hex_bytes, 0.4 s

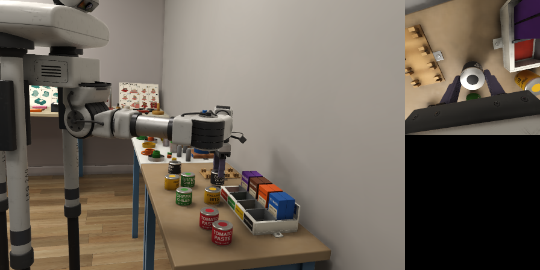R 86 389 1245, 0 100 0, 26 0 -96, 53. Base. Camera 452, 1 20 98, 100 -6 0

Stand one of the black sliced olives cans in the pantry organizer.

7FEB7463A7FE8017E48B8800800800
